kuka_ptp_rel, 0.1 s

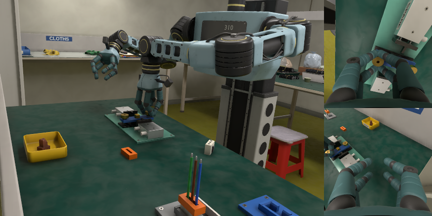R joints -42 46 50 130 94 -63 56, 406 -351 141, 65 48 -59, 59 -81 0, 24, tips 19 -20 131, 19 20 131, -19 21 131, -19 -20 131. L joints 78 3 -89 95 -102 91 101, 363 -81 49, 0 0 -100, 99 17 0, 0, tips 19 5 130, 19 -6 131, -19 -5 130, -19 5 130. Torso joints 638. Base. Camera 934 649 319, -63 -73 -27, -77 64 6

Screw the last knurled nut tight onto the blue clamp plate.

R: GRIP(24.4)
L: PTP_REL {A1 0.65, A2 -0.05, A3 -0.60, A4 -0.05, A5 0.59, A6 -0.54, A7 -12.48}
L: SET_middle({middle_x 0.0, middle_y 0.1, middle_z -1.0})
